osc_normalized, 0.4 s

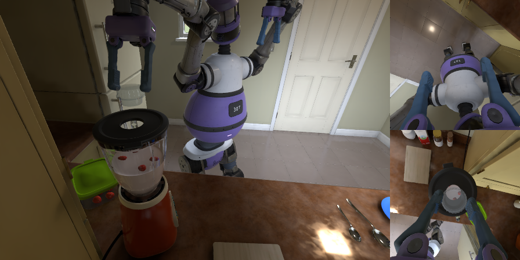R 433 -669 465, 29 -30 -91, -73 -69 0, 50. L 308 -19 492, 0 0 -100, 0 -100 0, 100. Camera 822 -806 585, -68 53 -51, 61 79 0

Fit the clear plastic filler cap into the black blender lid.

[0.062, -0.074, -0.215, 0.047, 0.034, -0.002, 0.20, 0.000, 0.000, 0.000, 0.000, 0.000, 0.000, -1.00]
